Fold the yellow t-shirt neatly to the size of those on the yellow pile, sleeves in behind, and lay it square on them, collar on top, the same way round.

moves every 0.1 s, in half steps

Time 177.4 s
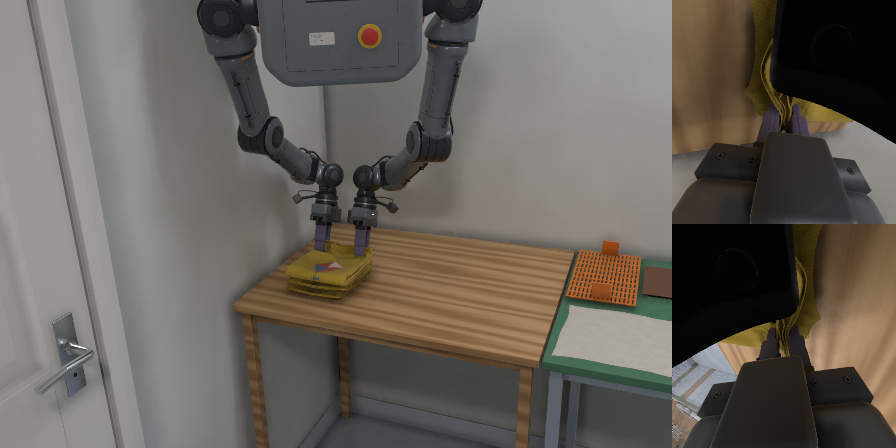C521 R510699696485593466537538585017e552606648 L482699708485593466463463415018e451601666

R503498505502500499510 L504498507502500499510
R505496509 L504496511
R506498510502500499511 L504498511502500499500
R506498515503500498500 L505498513503500498500
R506498515503500498500 L507498512503500498500
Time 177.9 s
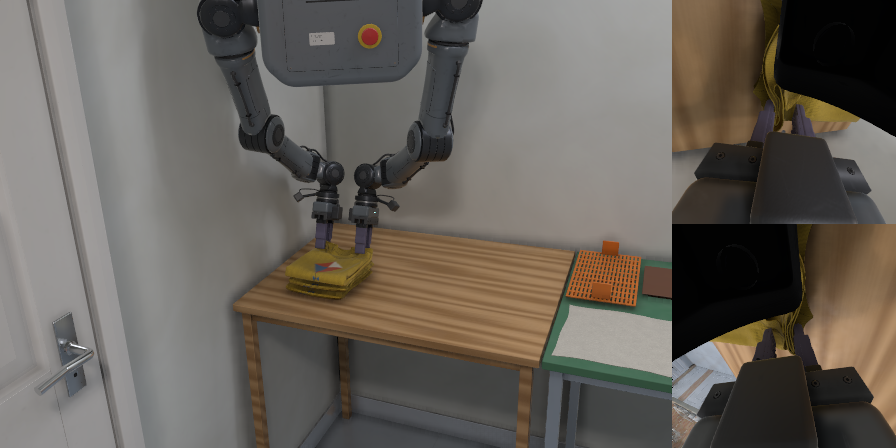C521 R511698698486593467537536586028e553606649 L483698711486593467462464414028e451600667

R506498515506500499500 L505498513505500497500
R506498515506500499500 L506498515505500497500
R505500509503500498500 L506500510503500498500
R504500507503500498500 L504500507504500500500
hold
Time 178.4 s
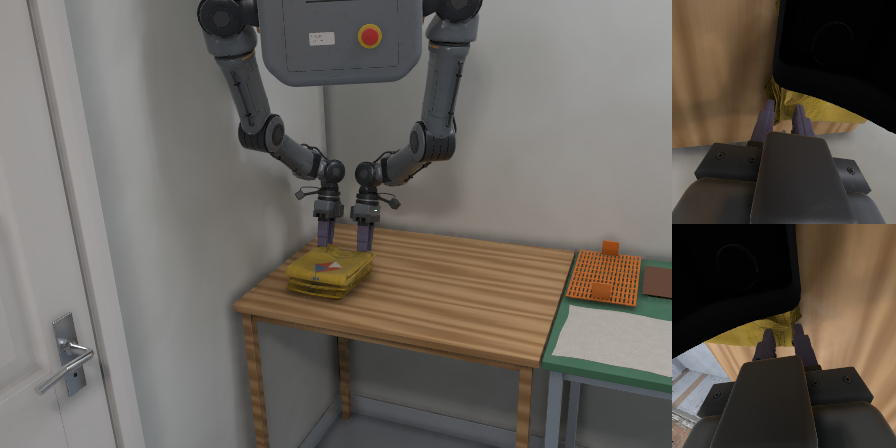C521 R513698702488595472538531587028e555606649 L485698714487595472462469413028e451600668

R500500500 L500500500500500500500
hold
hold
hold
R501500502 L501502502
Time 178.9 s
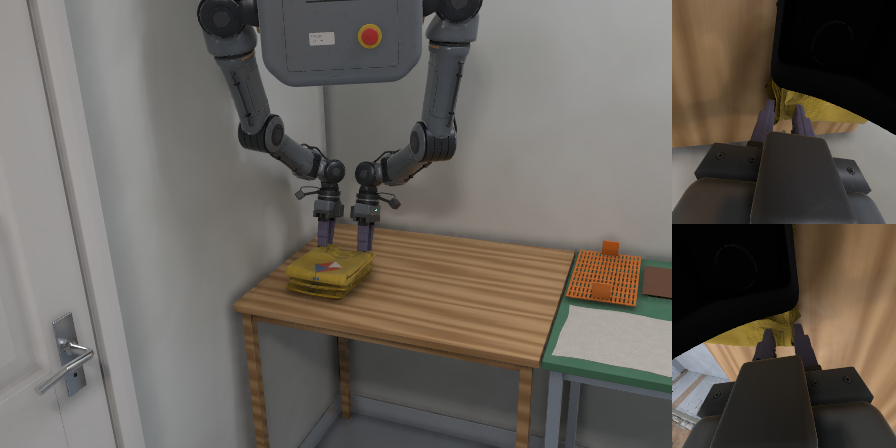C521 R513698702488595472538531587028e555606649 L485698714487595472462469413028e451600668

R504500507502500499500 L503502505502500499500
R504500511503500498500 L504500511503500498500
R505500513503500498500 L505498513505500497500
R507498517506500499500 L507498517505500497500
R509498516506500499500 L507498517506500499500
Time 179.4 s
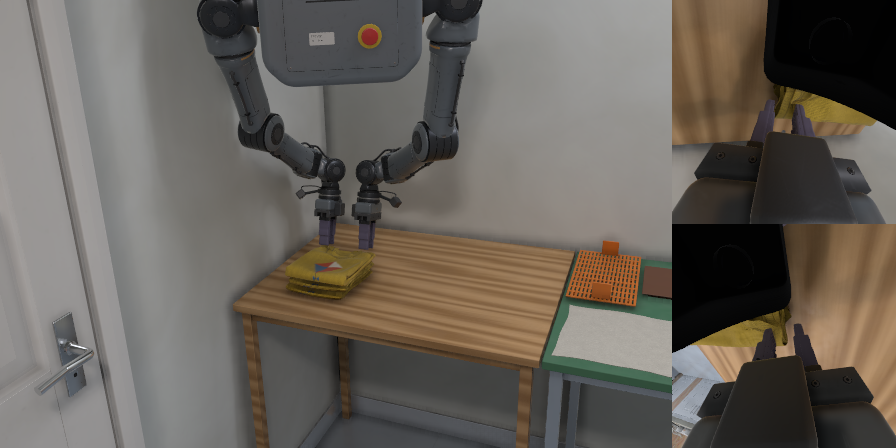C521 R515698705489596476539527588028e557606650 L486698718489596476461473412028e451599669

R509496516505500497500 L510494517506500499500
R507492517505500497500 L507492517505500497500
R506488515505500497500 L507488517507500496500
R507486512505500497500 L505486513505500497500
R507482508 L506482506
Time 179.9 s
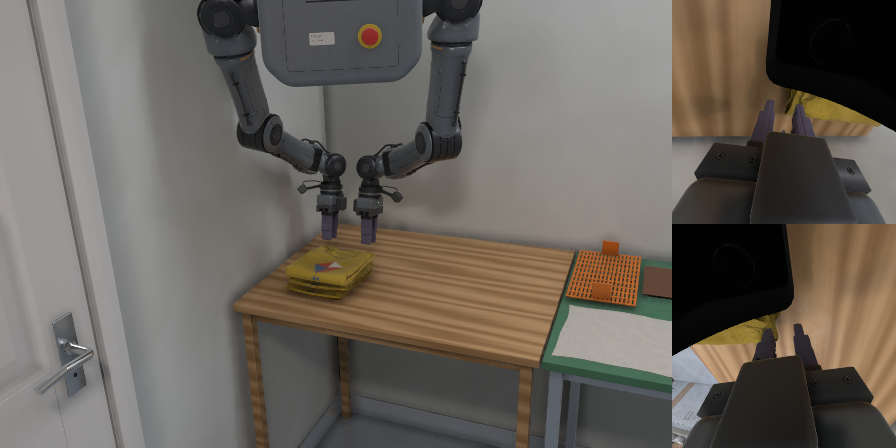C521 R517695709492598480539521590028e558606650 L488695722492598480461479411028e450599669

R506478506 L507476505
R506472503 L509472504
R510470501 L508470502
R511468498 L511470498
R511470498 L510470497
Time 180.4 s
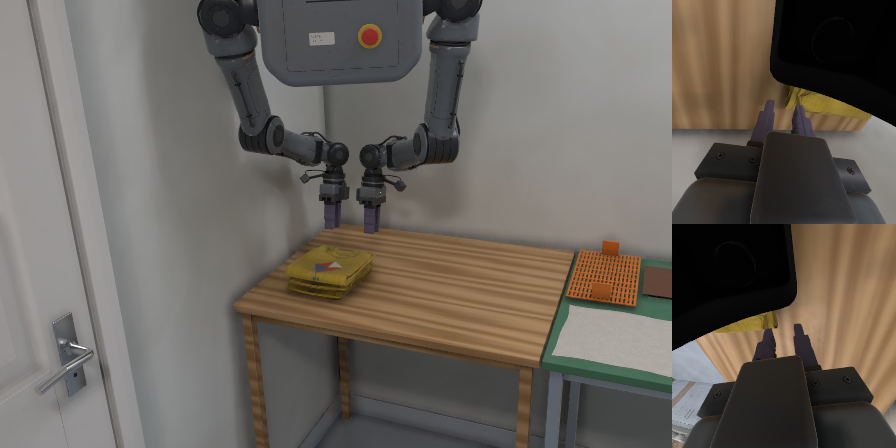C521 R519686710492598480539521590028e556607646 L491686722492598481461479411028e451600666

R506476499 L506476499
R503484498502500499500 L504484500
R502492499 L503492498
R502498499500500500500
hold
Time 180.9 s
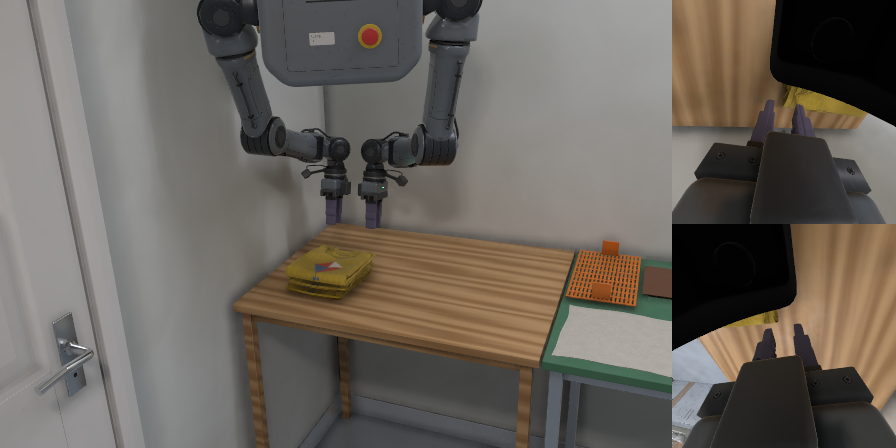C521 R520683710492598481539521590028e555607643 L492683722492598480461479411028e453601664

hold
hold
R500496500500500500503 L500494500503498501504
R500488500502498499510 L501488497503498501511
R502482496 L501484495502498499500
R505478493503496498513 L505478493503498498521
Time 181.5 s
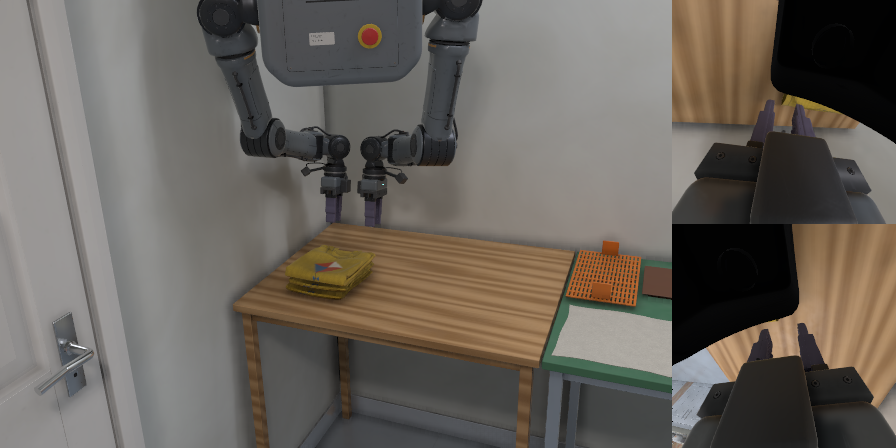C521 R520681709492598482538520590038e554607642 L492681722492598482462480410028e453602662

R508472490503496498500 L507472489505496497500
R511468491503496498509 L508468486505494497515
R512468488506496499500 L508468482504494500500
R514468487506494499508 L511468480504496500509
R516470484505494497500 L513468479503496498500
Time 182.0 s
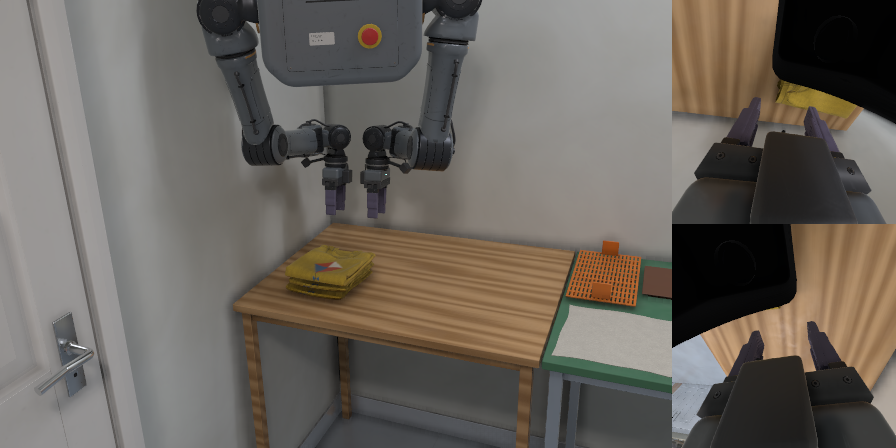C521 R523673707494599486535515592064e551607634 L494673718494599486465485407064e455605652

R514470485505494497508 L514470480505494497508
R516470484505494497500 L516472477506494499500
R519470482506492499508 L519470473506492499507
R524472477506492499500 L522470471508492498500
R527474475507492496506 L525472467508492498507
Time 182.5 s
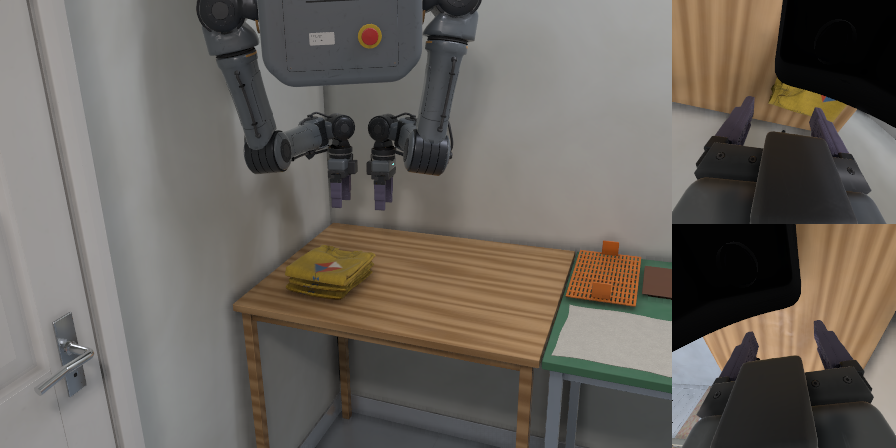C521 R529664701497600492529508595081e548606624 L499664710498600493472492404081e457606641

R529472474508490498500 L525474464506490499500
R532474472506490499505e502494452 L529476462506490499504
R530478473506492499500e512494453 L527478463506494499500
R525482476505494497500e516494460 L523482468505494497500
R518486483503496498500e511496471 L518486476503494498500
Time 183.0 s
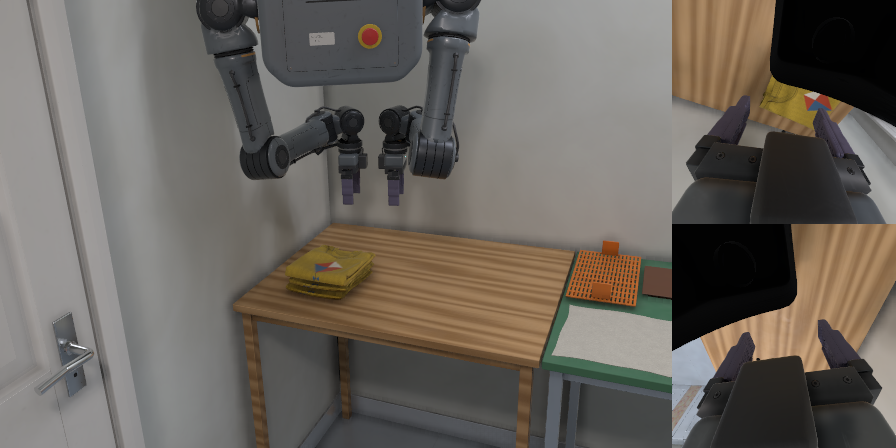C521 R536658694499600498521502598092e550605612 L506657701499600499478498402092e455607632

R512490488e503496482 L511490484
R509496495502498499500e499496491 L507496491
R502500499e501500497 L503500498500500500500
R500500500500500500500
hold
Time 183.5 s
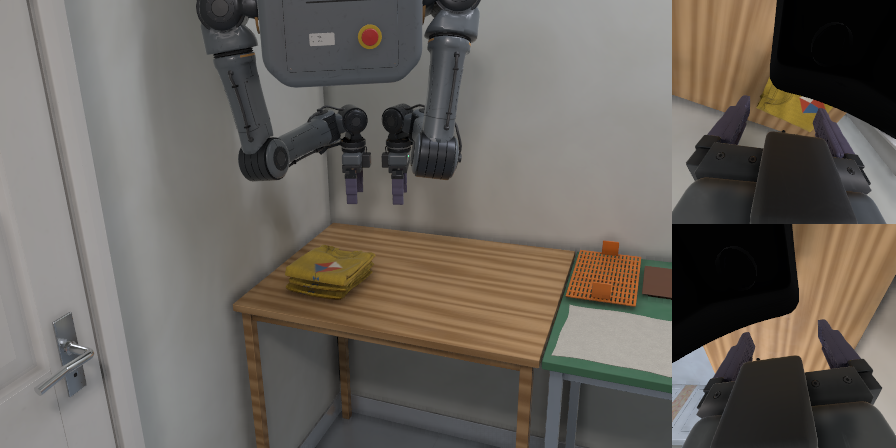C521 R539656692500600500519500598092e550604610 L508656698500600500481500402092e455607631

hold
hold
hold
hold
hold
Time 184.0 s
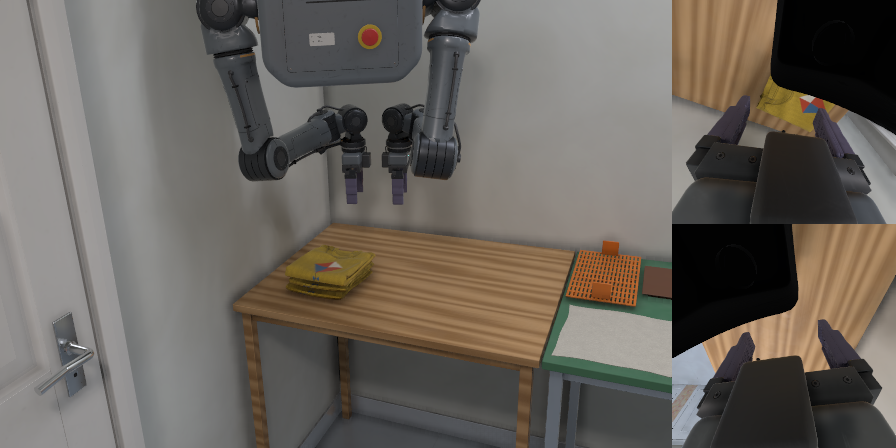C521 R539656692500600500519500598092e550604610 L508656698500600500481500402092e455607631

hold
hold
hold
hold
hold
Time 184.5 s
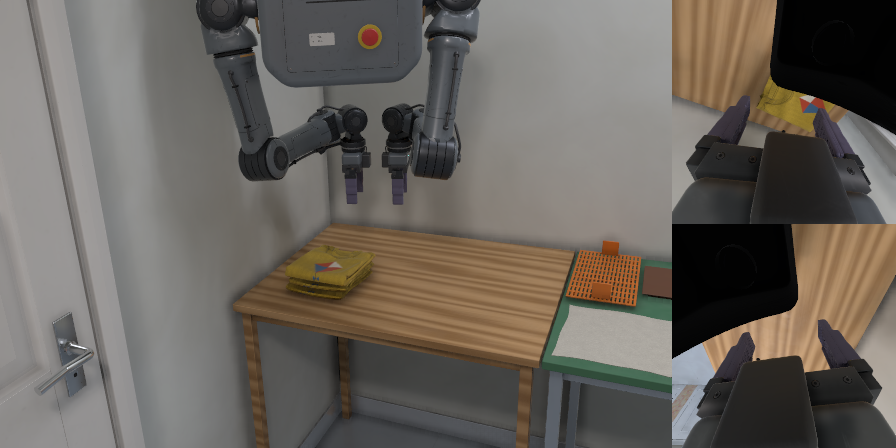C521 R539656692500600500519500598092e550604610 L508656698500600500481500402092e455607631

done
